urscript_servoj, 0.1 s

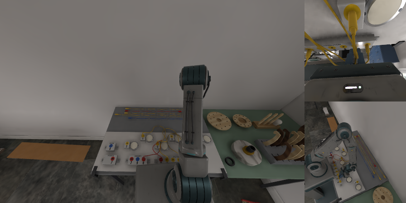R joints 6 43 -21 136 -1 42 -21, 212 -129 69, -66 5 -75, -9 -100 0, 11. Torso joints 569. Base. Camera 6 144 785, 72 -5 -69, -7 -100 0
servoj([0.1048, 0.7519, -0.3649, 2.3802, -0.0089, 0.7353, -0.3707])
rq_move(230)
set_torso([0.569])
set_base([0.000, 0.000, 0.0000])

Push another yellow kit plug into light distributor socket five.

servoj([0.1125, 0.7818, -0.3541, 2.3719, -0.0013, 0.7132, -0.3712])
rq_move(255)
